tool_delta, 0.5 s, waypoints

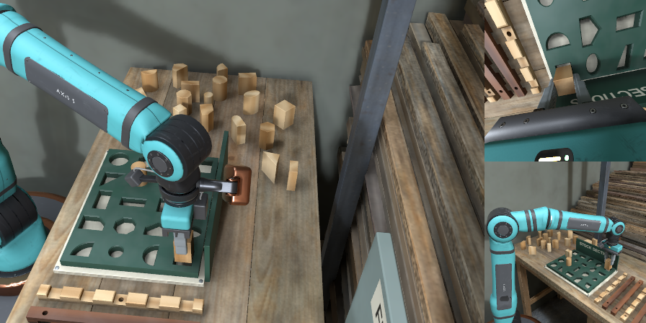R -80 712 576, 0 100 1, 8 -1 100, 31. Camera 791, 3 67 75, 100 -4 0

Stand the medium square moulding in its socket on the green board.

R501500507500500500469
